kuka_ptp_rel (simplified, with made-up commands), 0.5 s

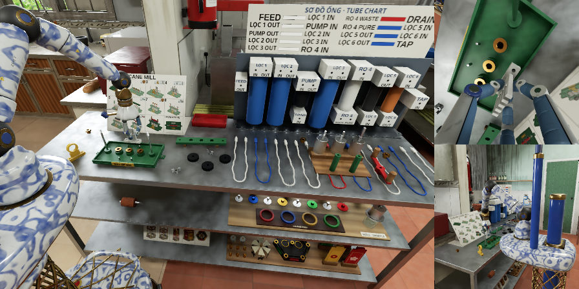R joints -11 47 -35 103 35 47 -44, 485 -122 77, -9 2 -100, 100 1 -9, 5, tips 0 -12 147, 7 7 145, -6 7 145. Torso joints 583. Base. Camera -310 -605 649, 80 9 -59, 11 -99 0

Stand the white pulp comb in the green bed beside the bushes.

PTP_REL {A1 -0.07, A2 0.79, A3 -0.02, A4 -0.15, A5 0.46, A6 -0.38, A7 0.20}
GRIP(0.0)
